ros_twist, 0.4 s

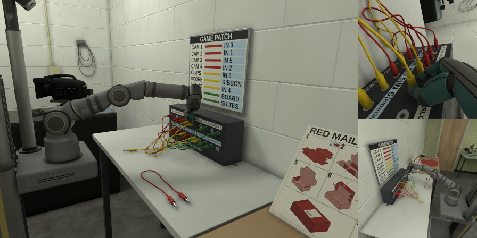R 653 -96 151, 50 2 -86, -5 100 -1, 0, tips 18 39 100, 14 58 106, 5 38 53. Base. Camera -21 -1065 459, 50 83 -24, 86 -51 1

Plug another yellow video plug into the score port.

twist: {linear: {x: -0.020, y: 0.021, z: -0.002}, angular: {x: 0.00, y: 0.00, z: 0.00}}
gripper: {position: 0.000}
thumb: {thumb_x: -0.003, thumb_y: -0.008, thumb_z: 0.010}
index: {index_x: -0.005, index_y: 0.011, index_z: 0.019}
middle: {middle_x: 0.000, middle_y: 0.000, middle_z: 0.000}
cmd_vel: {linear: {x: 0.001, y: -0.001}, angular: {z: -0.002}}
